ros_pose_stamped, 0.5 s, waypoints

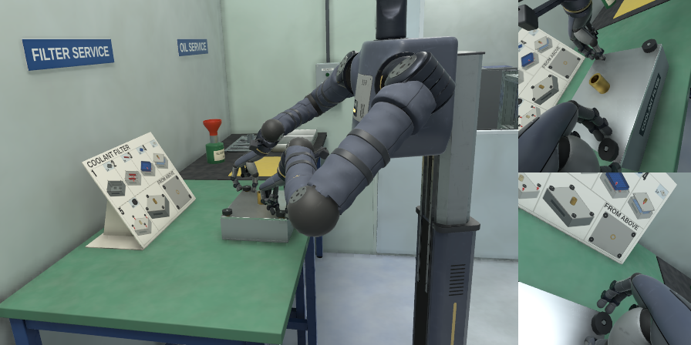R 426 -310 940, 0 0 -100, 87 -50 0, 40, tips 20 18 124, 24 72 125, 7 72 126, -10 40 64, -21 39 58. L 333 -60 942, 0 0 -100, -56 83 0, 37, tips 16 -21 124, 24 -73 125, 6 -73 125, -10 -40 66, -21 -39 60. Base. Camera 426 1074 1396, -3 -96 -28, -100 5 -6
right_pose: {position: {x: 0.4264, y: -0.3103, z: 0.9401}, orientation: {x: -0.866, y: -0.500, z: 0.001, w: 0.002}}
right_gripper: {position: 0.0396}
right_thumb: {thumb_x: 0.0203, thumb_y: 0.0178, thumb_z: 0.1243}
right_index: {index_x: 0.0241, index_y: 0.0724, index_z: 0.1255}
right_middle: {middle_x: 0.0067, middle_y: 0.0724, middle_z: 0.1256}
right_ring: {ring_x: -0.0096, ring_y: 0.0401, ring_z: 0.0643}
right_little: {little_x: -0.0212, little_y: 0.0387, little_z: 0.0583}
left_pose: {position: {x: 0.3332, y: -0.0599, z: 0.9419}, orientation: {x: -0.292, y: 0.956, z: -0.002, w: 0.000}}
left_gripper: {position: 0.0371}
left_thumb: {thumb_x: 0.0156, thumb_y: -0.0207, thumb_z: 0.1242}
left_index: {index_x: 0.0239, index_y: -0.0727, index_z: 0.1253}
left_middle: {middle_x: 0.0064, middle_y: -0.0729, middle_z: 0.1252}
left_ring: {ring_x: -0.0096, ring_y: -0.0398, ring_z: 0.0659}
left_little: {little_x: -0.0211, little_y: -0.0387, little_z: 0.0599}
base: {forward: 0.0000, left: 0.0000, turn_left: 0.000}

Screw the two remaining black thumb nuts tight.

right_pose: {position: {x: 0.4250, y: -0.3110, z: 0.9398}, orientation: {x: -0.617, y: -0.787, z: 0.000, w: 0.002}}
right_gripper: {position: 0.0372}
right_thumb: {thumb_x: 0.0152, thumb_y: 0.0200, thumb_z: 0.1243}
right_middle: {middle_x: 0.0067, middle_y: 0.0723, middle_z: 0.1257}
right_ring: {ring_x: -0.0096, ring_y: 0.0401, ring_z: 0.0657}
right_little: {little_x: -0.0215, little_y: 0.0393, little_z: 0.0591}
left_pose: {position: {x: 0.3327, y: -0.0604, z: 0.9421}, orientation: {x: -0.292, y: 0.956, z: -0.002, w: 0.001}}
left_thumb: {thumb_x: 0.0154, thumb_y: -0.0202, thumb_z: 0.1240}
left_index: {index_x: 0.0239, index_y: -0.0730, index_z: 0.1255}
left_middle: {middle_x: 0.0064, middle_y: -0.0730, middle_z: 0.1252}
left_ring: {ring_x: -0.0096, ring_y: -0.0397, ring_z: 0.0658}
left_little: {little_x: -0.0209, little_y: -0.0386, little_z: 0.0600}
base: {forward: -0.0002, left: 0.0000, turn_left: 0.000}
